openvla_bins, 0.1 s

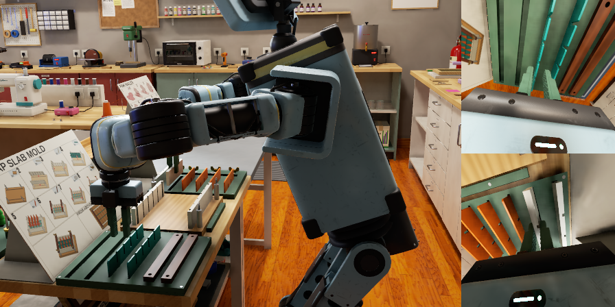R -198 55 1719, 2 96 26, -98 -3 20, 9. L -260 184 1171, 3 96 26, 98 2 -19, 20. Base. Camera 555, -2 -96 -26

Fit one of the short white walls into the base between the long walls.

128 121 116 128 139 131 1 128 128 128 128 128 128 47 128 128 128
